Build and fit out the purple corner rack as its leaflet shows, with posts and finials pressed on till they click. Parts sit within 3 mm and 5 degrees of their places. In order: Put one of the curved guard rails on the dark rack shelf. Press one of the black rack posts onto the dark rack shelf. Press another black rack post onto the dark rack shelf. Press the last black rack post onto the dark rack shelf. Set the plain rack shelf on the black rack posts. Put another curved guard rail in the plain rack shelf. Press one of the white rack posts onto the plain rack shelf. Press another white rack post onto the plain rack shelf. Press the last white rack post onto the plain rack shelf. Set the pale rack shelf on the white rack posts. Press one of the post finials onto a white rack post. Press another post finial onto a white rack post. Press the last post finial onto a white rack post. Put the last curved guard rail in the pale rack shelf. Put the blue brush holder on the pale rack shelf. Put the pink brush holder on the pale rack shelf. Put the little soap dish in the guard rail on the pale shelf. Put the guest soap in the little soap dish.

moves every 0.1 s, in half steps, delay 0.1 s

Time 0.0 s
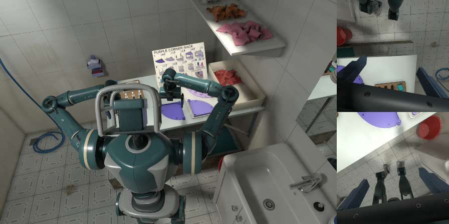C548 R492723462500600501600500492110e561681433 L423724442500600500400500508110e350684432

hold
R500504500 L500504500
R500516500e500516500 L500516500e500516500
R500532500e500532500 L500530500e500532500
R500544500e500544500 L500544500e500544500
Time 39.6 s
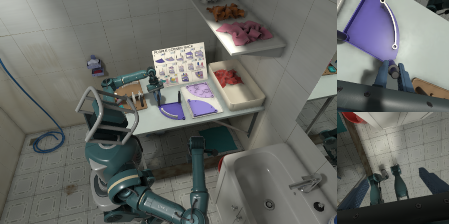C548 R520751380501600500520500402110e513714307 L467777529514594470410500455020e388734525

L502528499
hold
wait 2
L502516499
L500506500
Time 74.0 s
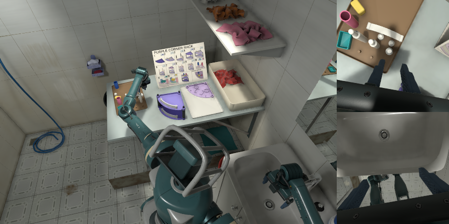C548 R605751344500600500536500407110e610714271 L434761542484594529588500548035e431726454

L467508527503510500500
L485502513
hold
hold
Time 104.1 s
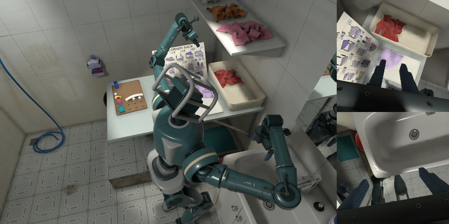C548 R602740397501600500520500402110e595702323 L538690565545587520539501408031e472703541

hold
hold
hold
L502522503500502503495
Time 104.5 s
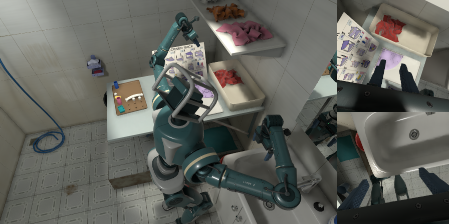C548 R602740396501600500520500402110e595702323 L538690565545587520539501408031e472703541

L504546509498502507500
L508572514496504511500
L511590519494504512500
L513604521493506515500
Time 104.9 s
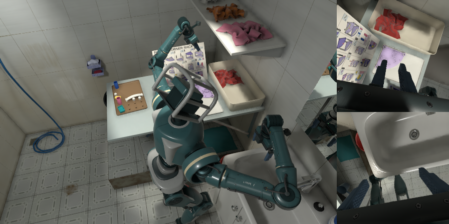C548 R602740396501600500520500402110e595702323 L539701567540590517537501407026e470707541

L512614523492506516500
L512618523493506518500
L512618523495506516500
L512616523495506516500
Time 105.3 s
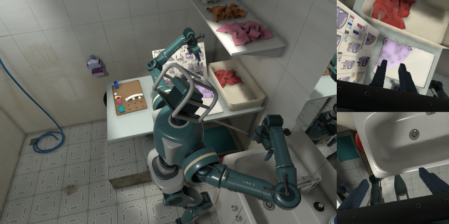C548 R602740396501600500520500402110e595702323 L542729573528595510532501405026e466713541

L512616523495506516500
L512620523495506516500
L512618523495506516500
L512616523496506518500e536500505
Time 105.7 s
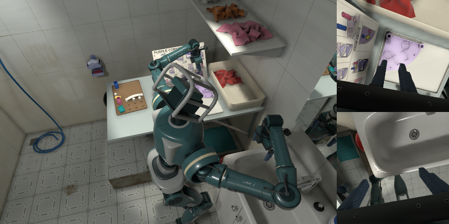C548 R602740396501600500520500402110e595702323 L544754578516599505527500404026e470715542

L513616525496506518500e548496507
L512606523496504515500
L510594520498504514500
L506576515498504511500
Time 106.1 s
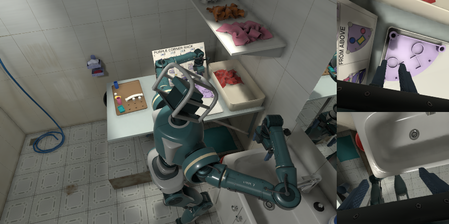C548 R602740396501600500520500402110e595702323 L547778582503600501523500403026e481715544

L507554512498504507500
L503528508500502503500
L501508502
hold
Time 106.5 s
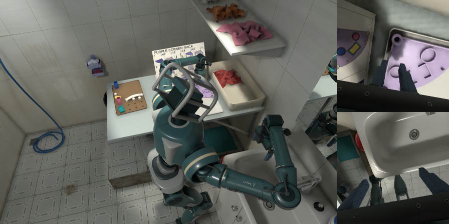C548 R603740396501600500520500402110e595702323 L547786584500600500521500402026e485717544

hold
hold
hold
L501512502501500502500
L501526504
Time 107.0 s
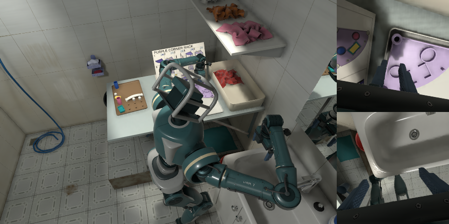C548 R602740396501600500520500402110e595702323 L547786584500600500522500402026e486717544

L501530504501500502500
L500524500
L500514500
L500508500
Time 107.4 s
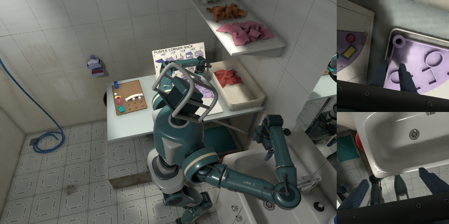C548 R602740396501600500520500402110e595702323 L547791584499600501522501402026e487718544

hold
hold
L500500500500500500483
hold
